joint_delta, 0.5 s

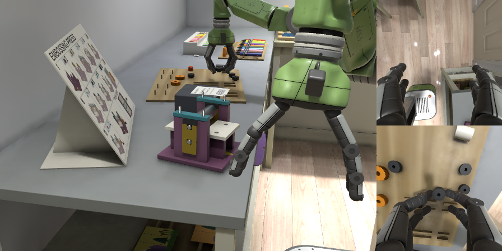R joints 23 -10 76 40 130 135 -92, 489 -371 859, 0 0 -100, -95 -32 0, 21, tips 18 -19 147, 18 19 147, -18 25 147, -18 -25 147. L joints 69 -14 82 58 122 145 -130, 246 628 970, 8 23 -97, 100 -7 7, 126, tips 18 74 147, 18 -74 147, -18 -74 147, -18 74 147. Torso joints 672. Base. Camera 276 1134 1229, 20 -91 -36, -98 -22 0

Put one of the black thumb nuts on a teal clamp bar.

R401451628483401634317486t500506498i500492498m500500500r500500500 L500497511490503496503500 T498 B500500500
